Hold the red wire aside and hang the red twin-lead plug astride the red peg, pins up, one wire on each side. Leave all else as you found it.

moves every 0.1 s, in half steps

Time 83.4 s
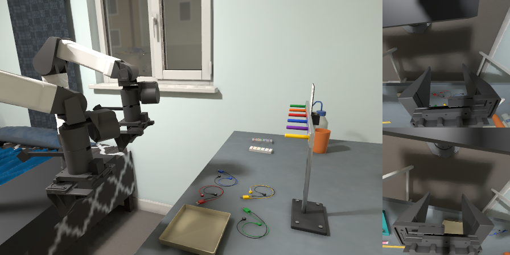C516 R426588389503600504519496598075 L442578466505600505521494598075

R500500500500500500460 L500500500500500500461
R504496500504498496460 L508502494500506500500
R510492500508496492460 L522506486498514498500
R516484502514490484478 L538510479498528498500
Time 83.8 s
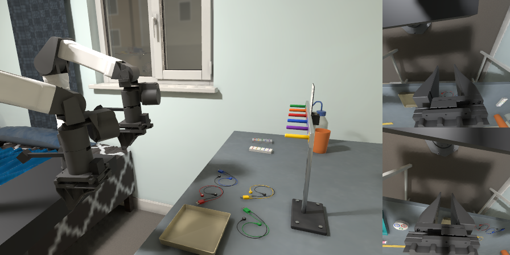C516 R427589390506600506517493598020 L443579465504600505525494596036

R524474506520484476500 L555512471498542498500
R532466511525480468500 L563514465498552496500
R538464515527478464500 L565518461498558496500
R538466515525478464500 L567518459498560498500
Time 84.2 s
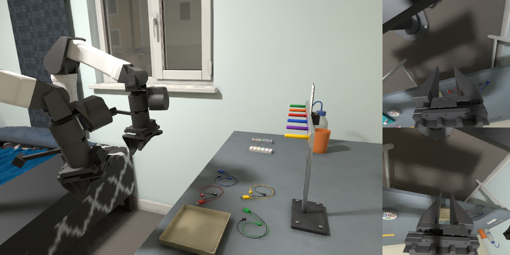C516 R432584391521596519504480598020 L451581460506600505551493586036

R536466513525476462500 L569520457498560498500
R534468513523476462500 L569520459496560498500
R534466511521478460500 L569518459496560498500
R534466513519478458500 L569518459498560498500
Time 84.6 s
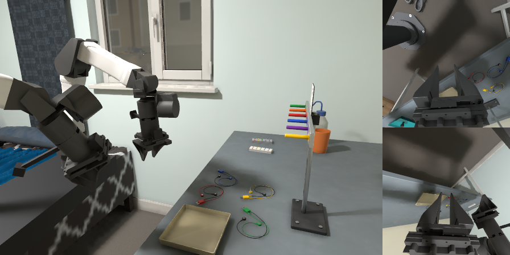C516 R439579394539585535483469594020 L463584452506600504580493560036

R534464513519478458500 L567520459498560498500
R534466515517480458500 L565520459498560498500
R536466513517480456500 L563520461498560500500
R534468511515482454500 L563518461498560500500
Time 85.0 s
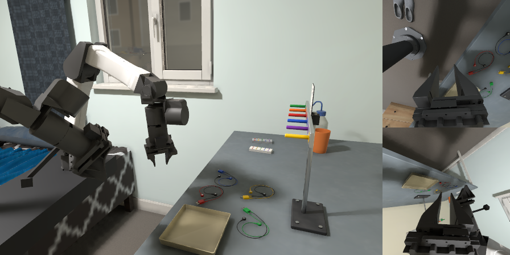C516 R446572397556566551460468586020 L475588445506600503598493521036

R536468511513482454500 L561520463498562502500
R536470511513484454500 L559520463498562502500
R536472511513486452500 L559522463498560502500
R534478511511486452500 L559522463498560502500
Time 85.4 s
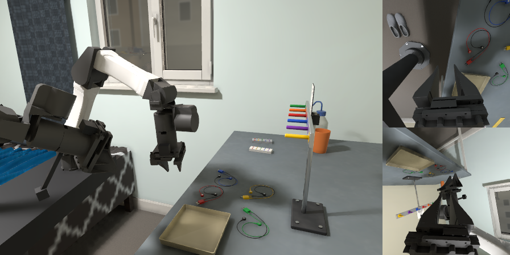C516 R452568399567544560444476580020 L486590439506600503598495483036

R534482511507486454500 L559524461498560502500
R536486511507488454500 L559526461498560502500
R538498513505490454500 L557530459498560500500
R534508513503492458500 L553532461498560500500
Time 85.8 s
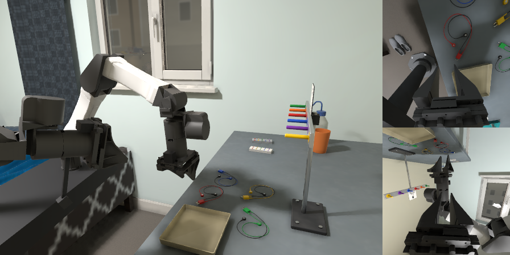C516 R458563401572521566435489575020 L496594433506600503587496451036

R530508511501494460500 L551532465498556502500
R526502506501494466500 L546528473498546502500
R520500504500496474500 L536522483498534500500
R512504500500496482500 L522518490498522502500
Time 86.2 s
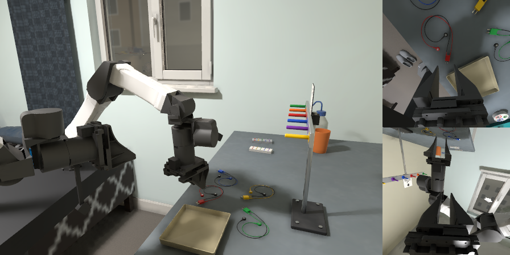C516 R463561403573502568432504573020 L504598428506600503567498426036

L512512496
R500512498
L504506502500500500500
hold
L502508502500500502494
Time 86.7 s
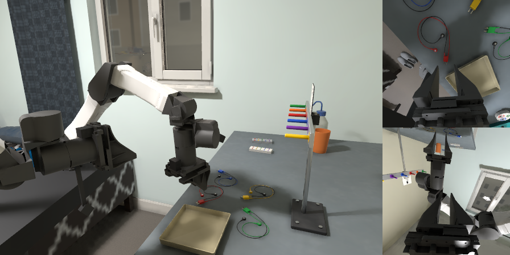C516 R463561403573500568432505573020 L505598427506600503565498424034

L502514500500500500500
L498522496500502498500
L494544498
L484568504504500502500
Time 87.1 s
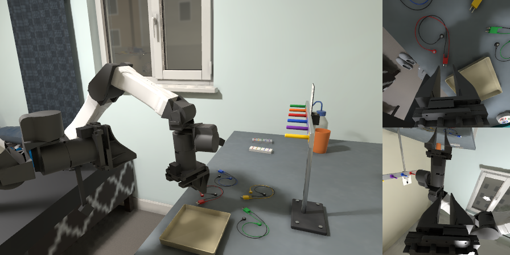C516 R463561403573500568432505573020 L505603428507600502565497424030

L484568504
L486558502
L490544500
L490534500
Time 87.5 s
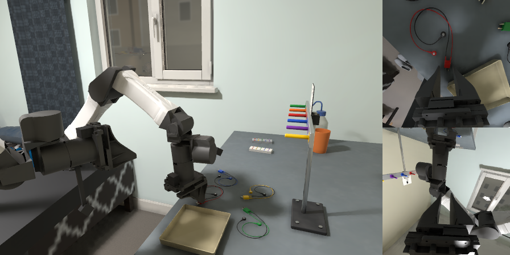C516 R463561403573500568432505573020 L503610428508600502565497424030

L492528502504500504500
L492524502
hold
L494518502
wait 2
L498512504
L502508506502500502500
L506508506
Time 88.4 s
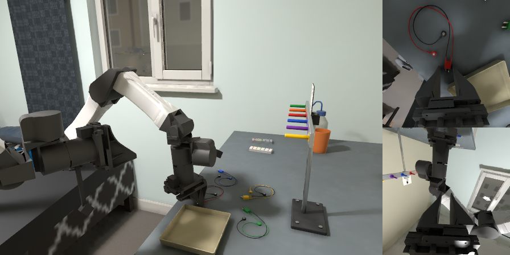C516 R463561403573500568432505573020 L503611428507600503565498424030

L510510508502500502481
hold
L510508508
L506508508500500500497
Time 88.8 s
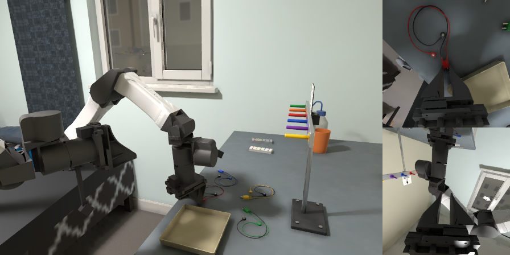C516 R463561403573500568432505573020 L504611428506600503565498424013

L506508508
R498512500 L506498506500498498496
R498512502 L508484502500494496500
L508464498500488492500
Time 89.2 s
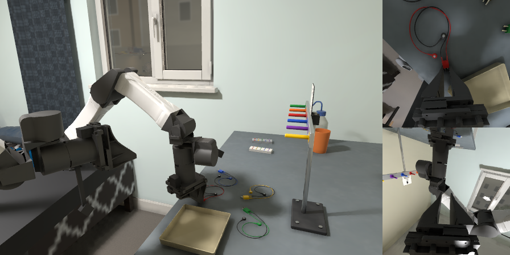C516 R463561403573500568432505573020 L504611429507600503566498425013

R500510500 L510442496498480490500
L510420494496468486500
L512404490496456480500
R502504508502498498500 L508396490494444478500
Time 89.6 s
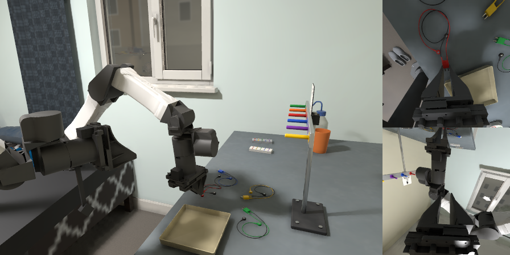C516 R463561403573501568432505573020 L504603429511599503579493439013

R506498514506500494500 L506396494494434478500
R514492520510500488500 L502400498492428478500
R520488526514500484500 L502404502490424476500
R525482532518500480500 L504404506486422476500
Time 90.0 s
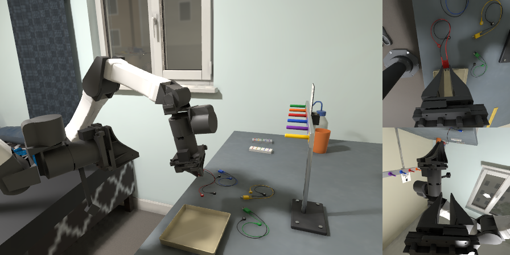C516 R465561405573493568432506573020 L505587428523597503596478481013

R527478534522502476500 L508400510484420476500
R529478537524502472500 L506398510480422476500
R529482537526500472500 L504398514478420476500
R527486536524500476500 L504404516478422476500
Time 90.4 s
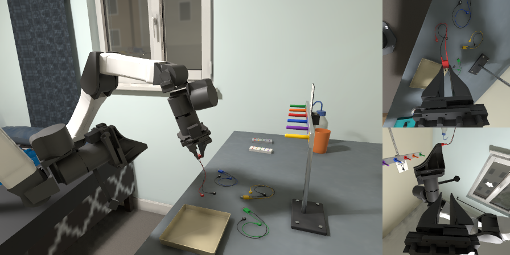C516 R470557411570472566433507574020 L505573429535594503589466532013

R525486534522500480500 L506408516476422476500
R521486534518500484500 L498404514474424476500
R519488534512500488500 L490394510470424473500
R517490534 L484398506469426471500
